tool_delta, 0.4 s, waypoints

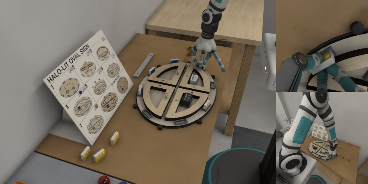R 318 744 1219, -6 100 -3, -83 -6 -56, 12, tips 0 -13 148, 112 -36 129, 8 12 147, -8 12 146, -112 -36 129. Base. Camera 786, 0 60 80, 100 1 0

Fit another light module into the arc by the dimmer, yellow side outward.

R501499496500500500488t500510495i500500500m499495499r497495499l500500500 B500500500
